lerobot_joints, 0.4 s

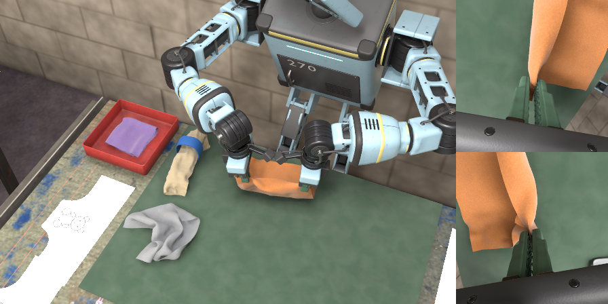R joints 118 16 -83 76 97 -95 -42, 548 -42 960, -11 9 -99, 97 24 -8, 4. L joints 126 32 -94 97 103 -85 -10, 506 114 958, -6 -11 -99, -96 -25 9, 8. Torso joints 393. Base. Camera 1406 369 2158, -58 -31 -75, -44 90 -3
{"right_j1.pos": 118.2, "right_j2.pos": 15.5, "right_j3.pos": -83.0, "right_j4.pos": 76.3, "right_j5.pos": 96.6, "right_j6.pos": -95.4, "right_j7.pos": -42.3, "right_grip.pos": 3, "left_j1.pos": 125.9, "left_j2.pos": 32.1, "left_j3.pos": -93.9, "left_j4.pos": 97.2, "left_j5.pos": 102.8, "left_j6.pos": -85.2, "left_j7.pos": -10.4, "left_grip.pos": 8, "t1.pos": 392.9, "forward.pos": 0.0, "left.pos": 0.0, "turn_left.pos": 0.0}

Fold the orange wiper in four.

{"right_j1.pos": 116.4, "right_j2.pos": 12.3, "right_j3.pos": -84.1, "right_j4.pos": 69.2, "right_j5.pos": 93.7, "right_j6.pos": -93.2, "right_j7.pos": -46.4, "right_grip.pos": 3, "left_j1.pos": 123.4, "left_j2.pos": 30.9, "left_j3.pos": -94.9, "left_j4.pos": 92.5, "left_j5.pos": 99.8, "left_j6.pos": -83.8, "left_j7.pos": -14.2, "left_grip.pos": 5, "t1.pos": 392.8, "forward.pos": 0.0, "left.pos": -0.1, "turn_left.pos": 0.0}
